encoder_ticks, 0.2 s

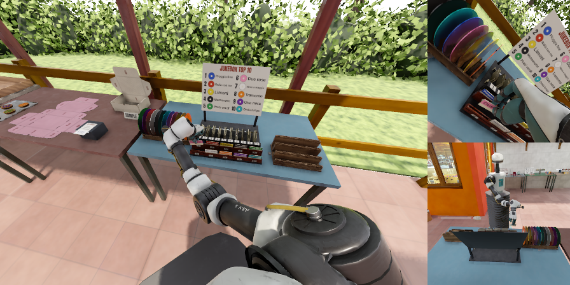R joints 39 -6 70 -38 -79 38, 618 -269 123, -2 -16 -99, 77 -63 8, 0, tips 15 40 124, 24 51 126, 6 53 125, -10 43 56, -22 42 50. Torso joints 355. Base. Head -32 43. Camera 79 -46 680, 60 -38 -70, -52 -85 2
2488,1975,2843,1621,1151,2475,0,15,40,124,24,51,126,6,53,125,-10,43,56,-22,42,50,355,0,0,2048,1690,2538

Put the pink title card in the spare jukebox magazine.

2488,1973,2830,1606,1156,2491,0,18,51,120,22,45,124,6,47,122,-10,43,56,-22,42,50,355,0,0,2048,1690,2538
